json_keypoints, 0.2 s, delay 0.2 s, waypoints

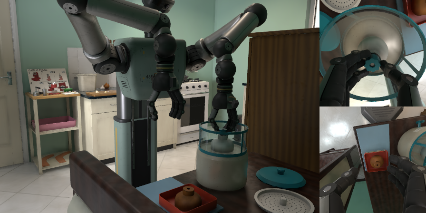R 405 -148 1053, 0 0 -100, 0 100 0, 60, tips 0 -40 145, 23 40 146, 0 38 147, -23 40 146. L 425 108 970, 0 0 -100, -36 -93 0, 27, tips 0 22 145, 23 -13 145, 0 -23 147, -23 -14 145. Base. Camera 1180 -647 1252, -84 52 -18, 52 85 0
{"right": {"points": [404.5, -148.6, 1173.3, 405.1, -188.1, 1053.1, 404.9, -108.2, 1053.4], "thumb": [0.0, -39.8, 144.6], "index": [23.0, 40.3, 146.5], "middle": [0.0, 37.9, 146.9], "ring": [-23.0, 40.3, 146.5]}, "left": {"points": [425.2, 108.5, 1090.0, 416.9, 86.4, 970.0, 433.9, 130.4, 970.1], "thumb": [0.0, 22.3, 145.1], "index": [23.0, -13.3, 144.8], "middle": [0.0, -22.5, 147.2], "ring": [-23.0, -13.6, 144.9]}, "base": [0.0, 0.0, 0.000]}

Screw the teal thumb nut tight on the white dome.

{"right": {"points": [405.9, -147.1, 1172.9, 405.9, -187.2, 1052.9, 405.8, -107.3, 1052.9], "thumb": [0.0, -40.2, 145.2], "index": [23.0, 40.6, 146.5], "middle": [0.0, 38.1, 146.9], "ring": [-23.0, 40.6, 146.5]}, "left": {"points": [427.1, 111.3, 1090.0, 412.4, 105.7, 970.0, 442.6, 118.0, 970.1], "thumb": [0.0, 8.2, 141.0], "index": [23.0, -12.8, 144.7], "middle": [0.0, -11.3, 144.1], "ring": [-23.0, -12.7, 144.9]}, "base": [0.7, 0.6, 0.000]}
